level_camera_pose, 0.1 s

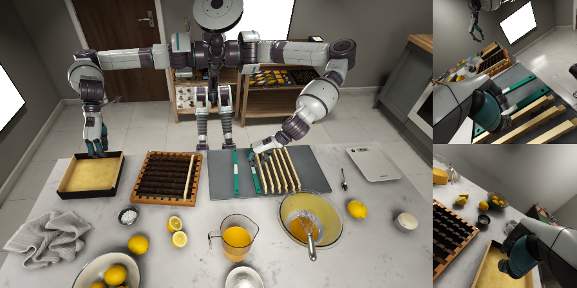R -477 735 719, -1 100 0, -4 0 -100, 15, tips 21 40 153, 30 75 154, 6 76 155. L 202 851 762, -1 100 0, 100 1 8, 15, tips 21 -40 154, 30 -75 155, 6 -76 154. Base. Camera 913, 0 70 72, 100 0 0
R381684430499600500496500400015t500500500i500500500m500500500 L551713440499600500600501508015t500500500i500500500m500500500 B500500500

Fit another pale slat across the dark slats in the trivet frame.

R381684430499600500496500400014 Li500501500
